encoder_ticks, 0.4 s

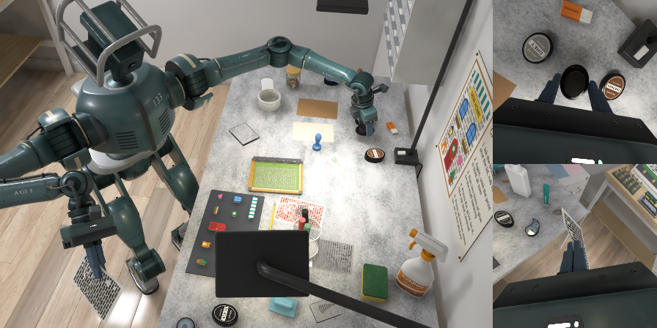R joints 129 69 -112 132 58 -84 -135, 471 -318 224, 73 -27 -63, 8 -88 47, 0. L joints 113 76 -122 60 -92 74 50, 441 683 62, 11 24 -97, 91 -42 0, 52. Torso joints 271. Base. Camera 1053 -345 1086, -54 42 -73, 63 78 -2
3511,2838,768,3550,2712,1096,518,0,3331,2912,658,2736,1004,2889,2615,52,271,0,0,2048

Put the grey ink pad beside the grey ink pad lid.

3511,2838,768,3550,2712,1096,518,0,3248,2891,652,2686,1049,2812,2592,42,271,0,0,2048
